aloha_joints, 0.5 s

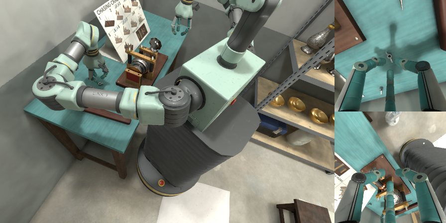R joints 106 53 -83 120 -118 128 63, 403 -250 1029, 0 0 -100, -76 65 0, 28, tips 0 -22 147, 19 11 147, -19 11 147. L joints 78 41 -77 100 -138 118 139, 508 215 864, 0 0 -100, -51 86 0, 26, tips 0 22 146, 17 -10 145, -18 -10 145. Torso joints 306. Base. Camera -83 478 1522, 27 -50 -83, -71 -68 18
[1.364, 0.716, -1.349, 1.751, -2.410, 2.064, 2.420, 0.18, 0.000, 0.022, 0.146, 0.017, -0.010, 0.145, -0.018, -0.010, 0.145, 1.843, 0.926, -1.443, 2.086, -2.059, 2.235, 1.107, 0.20, 0.000, -0.022, 0.147, 0.019, 0.011, 0.147, -0.019, 0.011, 0.147, 0.306, 0.000, 0.000, 0.000]

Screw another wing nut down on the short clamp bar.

[1.284, 0.702, -1.352, 1.731, -2.444, 1.995, 2.445, 0.22, 0.000, 0.024, 0.147, 0.021, -0.012, 0.147, -0.021, -0.012, 0.147, 1.843, 0.926, -1.444, 2.085, -2.059, 2.235, 1.107, 0.19, 0.000, -0.021, 0.146, 0.018, 0.010, 0.146, -0.019, 0.011, 0.147, 0.306, 0.000, 0.000, 0.000]
